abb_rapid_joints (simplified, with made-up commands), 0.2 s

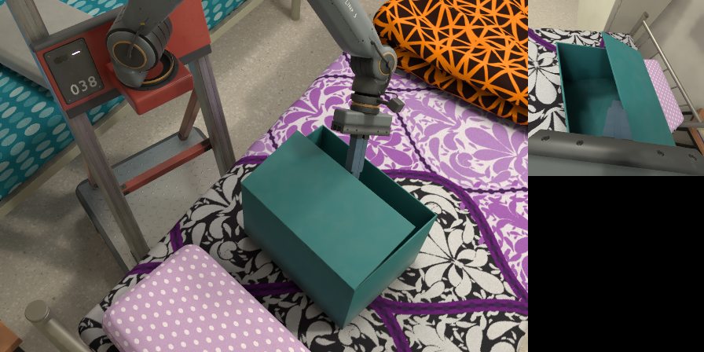R joints -42 31 113 -56 53 -85, 590 221 249, 44 -49 -75, -30 -87 39, 0. Torso joints 530. Camera 1035 -336 1242, -47 34 -81, 58 81 0
MoveAbsJ [-41.8,31.0,112.8,-56.2,52.6,-84.6], v10, fine, tool0;
g_MoveTo 0.0;
Set_torso [529.7];

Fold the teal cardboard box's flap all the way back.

MoveAbsJ [-41.3,25.1,117.4,-61.0,50.5,-83.9], v200, fine, tool0;
g_MoveTo 0.3;
